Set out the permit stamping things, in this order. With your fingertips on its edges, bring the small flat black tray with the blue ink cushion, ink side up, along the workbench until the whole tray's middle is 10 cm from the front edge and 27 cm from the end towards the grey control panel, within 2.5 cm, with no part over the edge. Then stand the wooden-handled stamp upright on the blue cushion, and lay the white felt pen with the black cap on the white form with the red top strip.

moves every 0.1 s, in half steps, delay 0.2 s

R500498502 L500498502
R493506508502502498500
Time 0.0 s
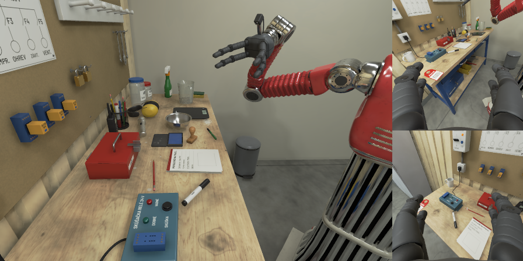C527 R526520405430538439434498575126t518426647i518574647m482574647r482426647e569562490 L611563276434526571575519563126t518574647i518426647m482426647r482574647e713577277

R479520517501506496500
R463536526502510491500
R450548535505514487500
R443556541507518484500
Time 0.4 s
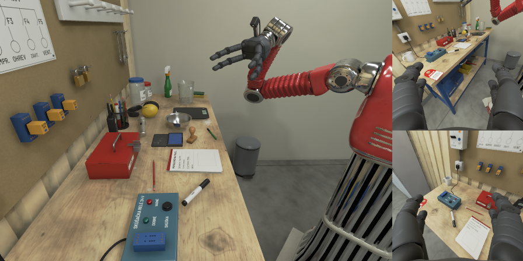C527 R522523407429540442436499577126t518426647i518574647m482574647r482426647e570564490 L611563276434526571575519563126t518574647i518426647m482426647r482574647e713577277

R439558542507520484500 L502496500
R440560544507520484500
R438562544506520482500
R436562545506520482500
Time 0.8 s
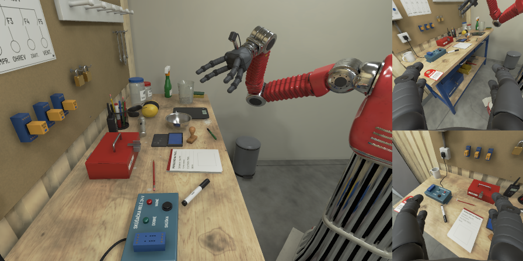C527 R510536416428551453447502585126t518426647i518574647m482574647r482426647e573568491 L611563276434526571575519563126t518574647i518426647m482426647r482574647e713577277

R438560544507520484500
R436562545507520484500
R438562544507520484500
R440560544507520484500
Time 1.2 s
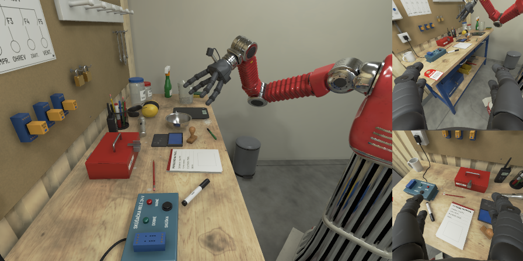C527 R495551426430563467460504592126t518426647i518574647m482574647r482426647e575570492 L611563276434526571575519563126t518574647i518426647m482426647r482574647e713577277

R436562545506520482500
R436562543507520484500
R439560542507520484500
R440562544507518484500
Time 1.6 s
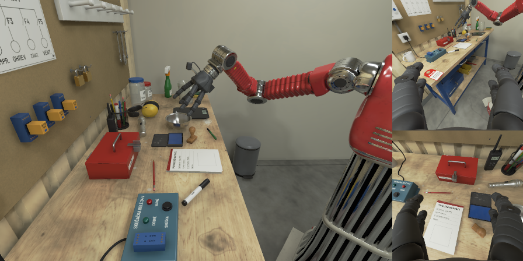C527 R482565436435573480475504597126t518426647i518574647m482574647r482426647e574567492 L611563276434526571575519563126t518574647i518426647m482426647r482574647e713577277

R439562542507518484500
R441560539505518487500
R448554536504514489500
R460546531503508493500
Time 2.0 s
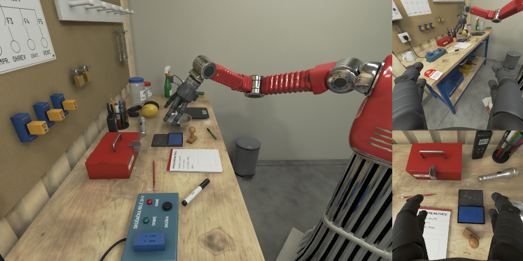C527 R468580446443582493489501599126t518426647i518574647m482574647r482426647e569560491 L611563276434526571575519563126t518574647i518426647m482426647r482574647e713577277

R468534523
R481520514
hold
hold
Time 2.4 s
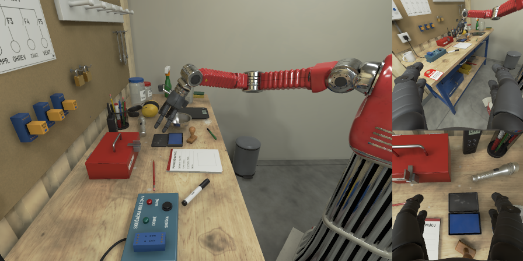C527 R460590452446584497495500600126t518426647i518574647m482574647r482426647e565554489 L611563276434526571575519563126t518574647i518426647m482426647r482574647e713577277

hold
hold
hold
hold
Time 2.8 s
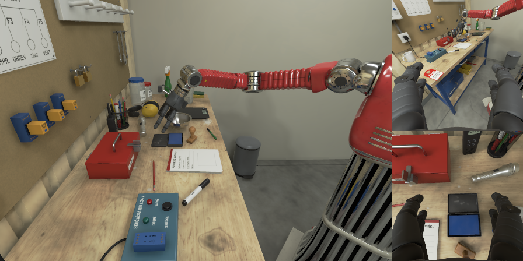C527 R459590452446584497494500600126t518426647i518574647m482574647r482426647e564554489 L611563276434526571575519563126t518574647i518426647m482426647r482574647e713577277

hold
R502496502
hold
hold
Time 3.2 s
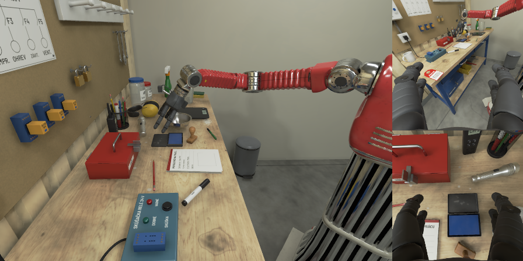C527 R459590452446584497494500600126t518426647i518574647m482574647r482426647e564554489 L611563276434526571575519563126t518574647i518426647m482426647r482574647e713577277

R502500500
R502510502t500501500i500499500m500499500r500501500
R505522505t500509503i500487504m500487504r500513504
R508536509t500501500i500499500m500499500r500501500
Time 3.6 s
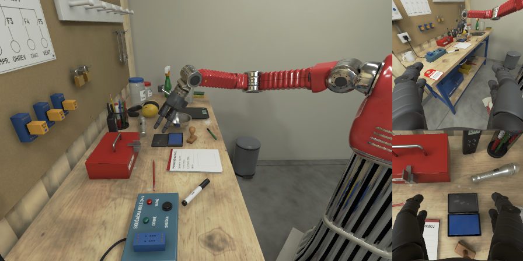C527 R459591452446584497494500600126t518426647i518574647m482574647r482426647e565554489 L611563276434526571575519563126t518574647i518426647m482426647r482574647e713577277

R510544508500498500500t500504501i500493502m500493502r500507502
R514550509t500514503i500479504m500479504r500522504
R517552511t500499499i500501499m500501499r500499499
R519552510i500509497m500509497r500491497
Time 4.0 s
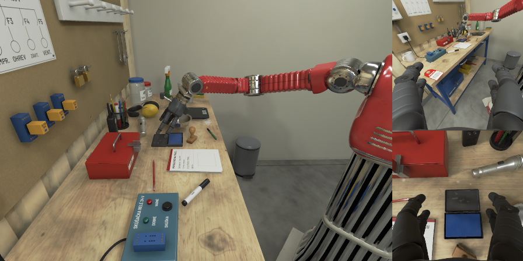C527 R461600454446584496494500600119t518431648i518567649m482567649r482433649e567558490 L611563276434526571575519563126t518574647i518426647m482426647r482574647e713577277

R517546511
R514536507
R511526506i500502499m500502499
R505512503
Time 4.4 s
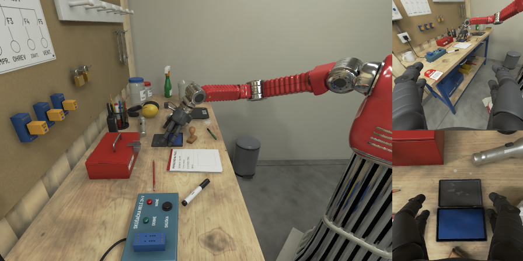C527 R465611456446584496494500600124t518429647i518570647m482570647r482430648e571565491 L611563276434526571575519563126t518574647i518426647m482426647r482574647e713577277

hold
hold
hold
R502496502
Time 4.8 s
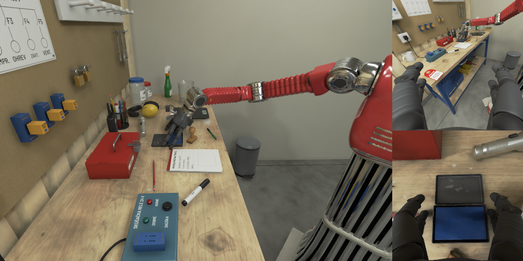C527 R466614456446584496493500600126t518429647i518571647m482571647r482429647e573566491 L611563276434526571575519563126t518574647i518426647m482426647r482574647e713577277

hold
hold
hold
Rt500504500i500497500m500497500r500502500
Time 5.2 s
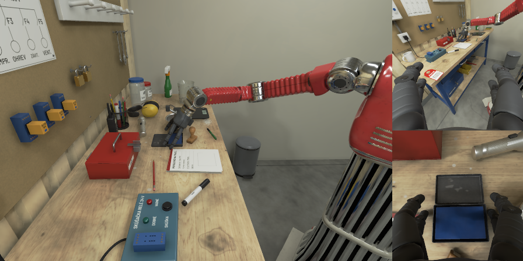C527 R466613456446584496494500600126t518429647i518571647m482571647r482429647e573566492 L611563276434526571575519563126t518574647i518426647m482426647r482574647e713577277

Rt500508500i500494500m500494500r500506500
Rt500510500i500491500m500491500r500509500
Rt500509500i500490500m500490500r500510500
Rt500505501i500490502m500490502r500510502
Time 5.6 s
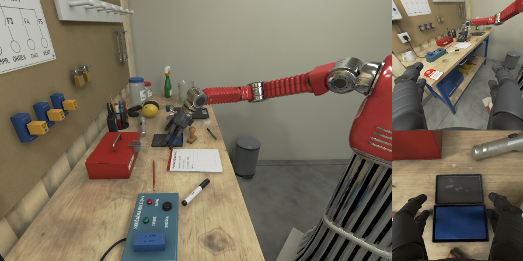C527 R466614456446584496494500600115t518435647i518566647m482566647r482433647e573566492 L611563276434526571575519563126t518574647i518426647m482426647r482574647e713577277

Rt500516502i500473502m500472502r500527502
Rt500528501i500456498m500453498r500547499
Rt500529499i500456494m500448495r500552496
Rt500517499i500474495m500451496r500549497
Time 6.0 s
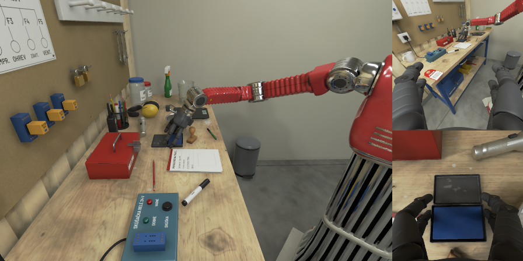C527 R466613456446584496494500600080t518449649i518546649m482560648r482439648e573566492 L611563276434526571575519563126t518574647i518426647m482426647r482574647e713577277

Rt500476499i500536500m500498499r500503499
Rt500471499m500498498r500503498
Ri500538500
Rm500495499r500505499
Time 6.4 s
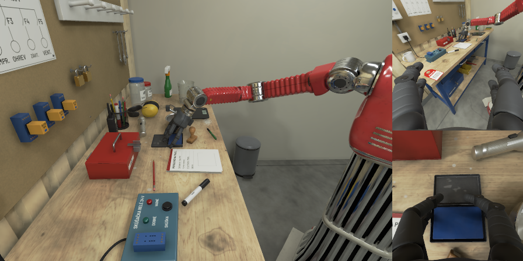C527 R466613456446584496494500600060t518456649i518532649m482561647r482439647e573566492 L611563276434526571575519563126t518574647i518426647m482426647r482574647e713577277

Rr500506500
Rm500494501
Rm500493501r500507501
hold
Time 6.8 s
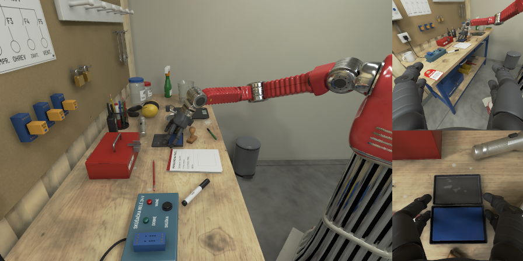C527 R466614456446584496494500600099t518442647i518557647m482561645r482439645e573567492 L611563276434526571575519563126t518574647i518426647m482426647r482574647e713577277

Rm500492502r500508502
R500490498m500491502
R501476496r500509502
R502460491m500490502r500510502
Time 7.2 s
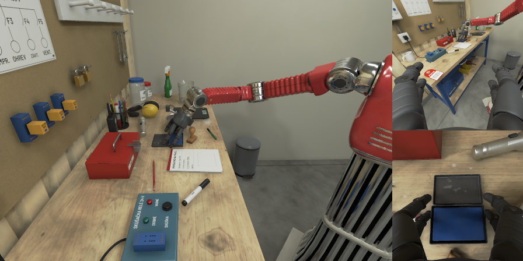C527 R466614456446584496494500600099t518442647i518558647m482561645r482439645e573566492 L611563276434526571575519563126t518574647i518426647m482426647r482574647e713577277

R503450487m500490502
R501446487m500489502r500511502
R502452489m500488502
R502468491r500512502
